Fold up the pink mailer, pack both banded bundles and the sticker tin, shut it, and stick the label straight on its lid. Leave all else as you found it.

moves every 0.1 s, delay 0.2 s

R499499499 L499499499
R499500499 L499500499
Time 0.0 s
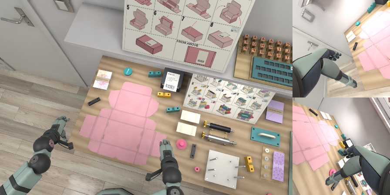C569 R512741277500600500495500600080t513490603i518589604m503590605r489590602e464685216 L400741305500600499504499400081t513510603i518411604m503411605r489410602e365689221

hold
Re500496503 Le499497503
Re499493505 Le498493504
Re499491506 L500500499e497491504
Re499491507 Le497491505
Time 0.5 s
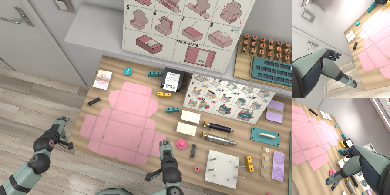C569 R512741277500600500495500600080t513490603i518589604m503590605r489590602e463683217 L400741305499600499504499400081t513510603i518411604m503411605r489410602e364687221

R500500499e499490507 Le496490505
Re499488508 Le496489506
Re499487509 Le496487507
Re500486510 Le496486507
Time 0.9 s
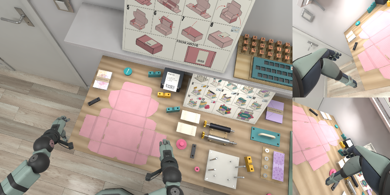C569 R512741277500600500495500600080t513490603i518589604m503590605r489590602e463678219 L400741305499600499504499400081t513510603i518411604m503411605r489410602e363682223

Re500485510 Le497485508
Re501485511 Le497485508
Re502485511 Le497486509
Re502485511 Le498486509
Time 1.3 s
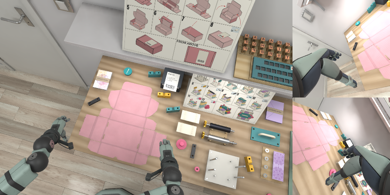C569 R512741277500600500495500600080t513490603i518589604m503590605r489590602e463672223 L400741305499600499504499400081t513510603i518411604m503411605r489410602e361676225

Re503485511 Le498486509
Re503485511 Le499486509
Re504486511 Le499487509
Re504486511 Le500487509
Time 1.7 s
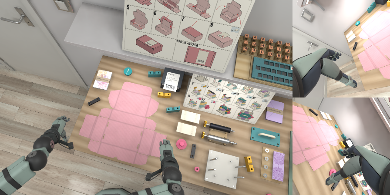C569 R512741277500600500495500600080t513490603i518589604m503590605r489590602e464665227 L400741305499600499504499400081t513510603i518411604m503411605r489410602e360669229

R500499499e504487512 L500499500e500487509
Re504487512 Le500488510
Re505487512 Le500488510
Re505489510 Le500490508
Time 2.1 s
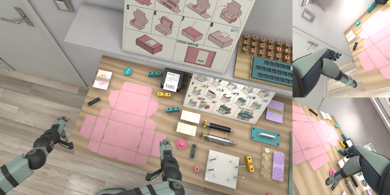C569 R512741277500600499495501600080t513490603i518589604m503590605r489590602e466659232 L400741305500600499504499400081t513510603i518411604m503411605r489410602e360664232

Re504492508 Le501492506
Re502495507 Le501494505
R499498499e502496505 Le501496504
R499498499e501497504
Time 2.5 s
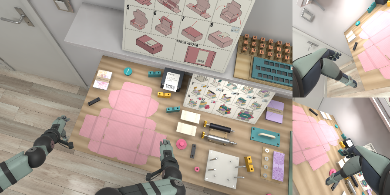C569 R512741277500600499495501600080t513490603i518589604m503590605r489590602e468655235 L400741305500600499504499400081t513510603i518411604m503411605r489410602e360660235

Re501498503
hold
hold
Lt503501500i500497499m500497500r500498499
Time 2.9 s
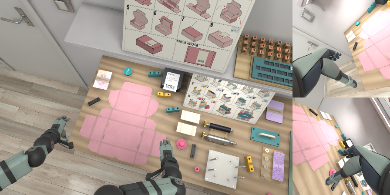C569 R512741277500600499495501600080t513490603i518589604m503590605r489590602e468654236 L400741305500600499504499400081t513510603i518411604m503411605r489410602e360658235

Lt518511495i501491496m500485496r498485493
L499498499t518514493i502493497m500483494r497484492
Lt518512492i502493496m500483493r497484492
Lt518506492i502493496m500484491r498485490
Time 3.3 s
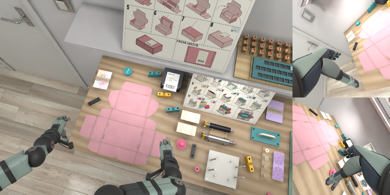C569 R512741277500600499495501600080t513490603i518589604m503590605r489590602e468654236 L400741305499600499504499400081t526518600i519405602m503399603r488399597e360658235

Lt517503493m500487492r499487490
Li501493496m500490494r499489490
Lt511500496i501493496m500493496r499493493
Lt511499496i501493496m500495497
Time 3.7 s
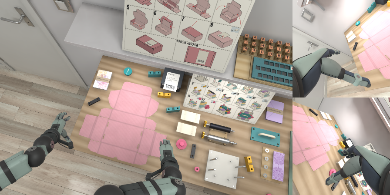C569 R512741277500600499495501600080t513490603i518589604m503590605r489590602e468654236 L400741305500600499504499400081t545524592i520401600m503382593r486382586e360658235

Lt511499495i501494495m500495497
Lt513498493i501494495m501495497
Lt514498491i501494495m501496497
Lt512498492m500496496
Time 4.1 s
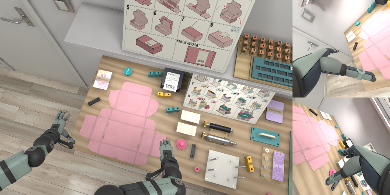C569 R512741277500600499495501600080t513490603i518589604m503590605r489590602e468654236 L400741305500600499504499400081t558523587i521395596m503375589r485379582e360658235

Lt511497493i500494495
Lt510497493i500494495m500498498
L499499498t511497491i500494495
Lt512497488i501494495
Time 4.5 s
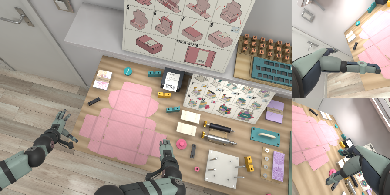C569 R512741277500600499495501600080t513490603i518589604m503590605r489590602e468654236 L400741305500600499504499400081t573518578i521391593m503371585r485379582e360658235

L499498498t512497485i501494494
Lt511498483i501495494
Lt510497483i500495494
Lt508496486i500495494
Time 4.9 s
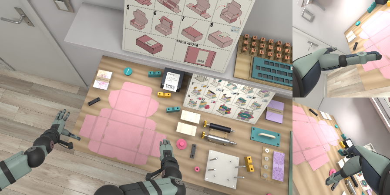C569 R512741277500600499495501600080t513490603i518589604m503590605r489590602e468654236 L400741305500600499504499400081t588512563i522385588m504371585r485379582e360658235

Rt504502501i500502499 Lt506495488i500495494
Rt528520501i501511495m500507499r500503499 Lt506494487i501495494
Rt548546491i503519490m500518495r499510496 Lt506493486i501495494
Rt546569474i504528480m500528490r497521490 Lt505494488
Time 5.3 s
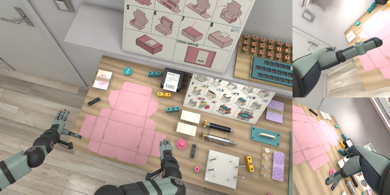C569 R512741277500600499495501600080t519493605i518590604m503591605r489590602e468654236 L400741305500600499504499400081t597506547i522382585m504371585r485379582e360658235

Rt516577461m500527487r497523486 Lt504494486
Rt490560466i502514487m500521486r497517489 Lt502498488
Ri501506493r498510492
Rm501507493r499508492 Lt500503495
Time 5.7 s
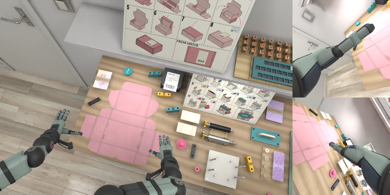C569 R512741277500600499495501600033t562573570i521615588m503622593r486614590e468654236 L400741305500600499504499400081t603494533i523379581m504371585r485379582e360658235

Rt492505498i501503496r499505495
Rr500503496 B501501496
B505502485
Rt499500500 L500500499 B510505468
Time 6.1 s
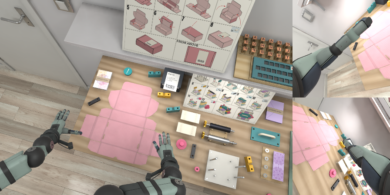C569 R512741277500600500495501600023t548587563i522617586m504629586r485622582e468654236 L400741305500600499504499400081t603495529i523379581m504371585r485379582e360658235

B515507452
Rr500499500 B519509440
Rr500502497 B522510432
B522510429
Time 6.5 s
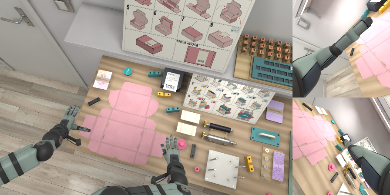C569 R522741270500600499508501600023t546587563i522617585m504629586r486619586e474654235 L415741312499600499491499400081t603495529i523379581m504371585r485379582e366658249

B521509431
B519509438
B517508447
B512506462
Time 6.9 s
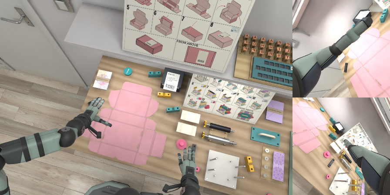C569 R537741258500600499528501596024t547587563i522617585m504629586r486619586e482654233 L440741320499600499471499404081t603495529i523379581m504371585r485379582e380658267

B507503479
Ri500503497
hold
hold
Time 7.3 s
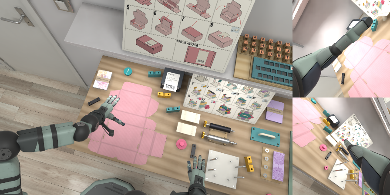C569 R542741253500600499535501594024t547587563i522618585m504629586r486619585e486654232 L450741322499600499464499407081t603496528i523379581m504371585r485379582e386658274

Ri500502497
Ri500502497
hold
Ri500502498
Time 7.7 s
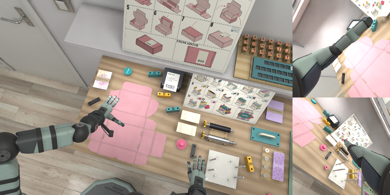C569 R542741252500600499535501594025t547587563i522620583m504629586r486619585e485654232 L450741322499600499465499407081t603496528i523379581m504371585r485379582e386658274

hold
hold
Ri500502498
R498501500500499500500 L498501499500501500500
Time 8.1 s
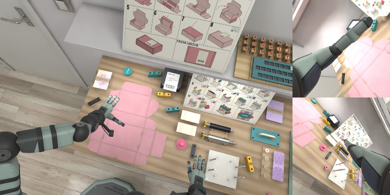C569 R542741252500600499535501594026t547587563i522621581m504629586r486619585e485654232 L450741322499600499465499407081t603496528i523379581m504371585r485379582e386658274

R490509506501493500500 L493510497501506499500
R481519512503486501500 L486520494502512498500
R476525516503482501500 L481526493502516497500
R474527517503481501500 L480527493502517497500
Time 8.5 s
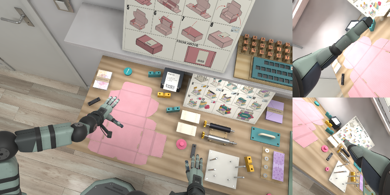C569 R538745255500600501525499597026t547587563i522622580m504629586r486619585e488655233 L447745321500600501457501410081t603496528i523379581m504371585r485379582e381659276

R475526517503481501500r500499500 L481527493502516497500
R475526516504481501500r499502497e520513505 L481527492502516497500
R476526516504481501500e520514505 L482527492502517497500
R476526516504481501500 L482526492502517497500
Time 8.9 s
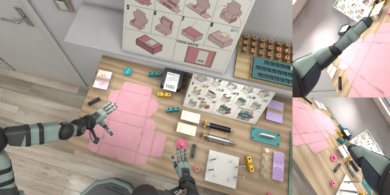C569 R528757263497600505497495600026t547587563i522622580m504629586r486618587e495661236 L439757318505600503436505423081t603496528i523379581m504371585r485379582e367666281

R475526516503481501500 L481527493502517497500
R475527517503481501500r500503496e516520507 L481527493503517497500
R476526517503481501500e517520505 L482527493503516497500
R476525516504481502500e512525510 L482527492502516498500
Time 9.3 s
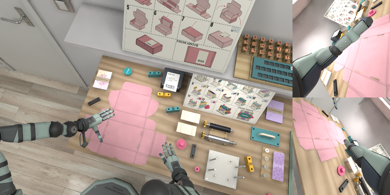C569 R517768271494599509470490595026t547587563i522622580m504629586r485619585e501669239 L432768316511599504420511441081t603496528i523379581m504371585r485379582e354676284

R476526516504481502500 L482527492502517498500
R476527516503481501500 L481527493502517497500
R476526516503482501500 L482527494502517497500
R475526516504481501500 L481527493503517498500
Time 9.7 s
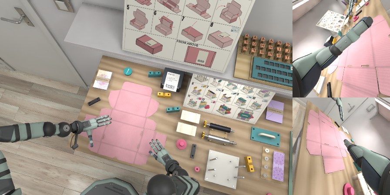C569 R508780279489599511445485582026t547587563i522622580m504629586r485619585e505680244 L424780313515599504409516463081t603496528i523379581m504371585r485379582e346687286

R476526516504481501500 L482526492503517498500
R477525516503482501500 L483525493502516497500
R485516510502489501500 L489517495501510498500
R494506503 Le499508501
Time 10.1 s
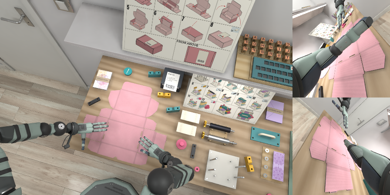C569 R497791286485598512425480563026t547587563i522622580m504629586r485619585e505693249 L417791310520598502403520487081t603496528i523379581m504371585r485379582e343695287

R500499499501499500500e504500498
hold
Rr500499500
Rr500502497
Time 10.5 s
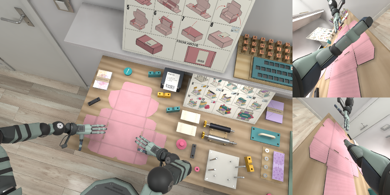C569 R496792287484598513422479560026t547587563i522622580m504629586r485619585e505695249 L416793310521598502403521490081t603496528i523379581m504371585r485379582e342697287

hold
hold
R500499498
L501499499
R500499498
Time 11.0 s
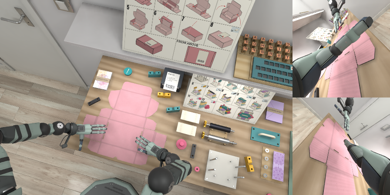C569 R496792287484598513423479560026t547587563i522622580m504629586r486619586e506695249 L416793310521598502403521490081t603496528i523379581m504371585r485379582e343697287

hold
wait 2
R501500499
R501503498500501500500e505502498
R501508497500502499500e511502495
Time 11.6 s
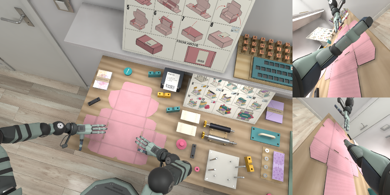C569 R496792287484598513423479560026t547587563i522622580m504629586r486619585e506695249 L416793310521598502403521490081t603496528i523379581m504371585r485379582e343697287

R501512497500502499500e517504492
R501514497500502499500e522506489
R499514497499502499500e525505486
R497512497499502499500e527505483
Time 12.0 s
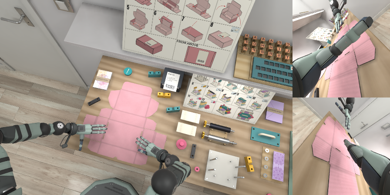C569 R496796287485598513424480562026t547587563i522622580m504629586r486619585e512696245 L416793310521598502403521490081t603496528i523379581m504371585r485379582e343697287

R496507498e529506480
R495502499499501500500e529505477
R495496500499500500500e528504475
R497490502500499501500e527505473
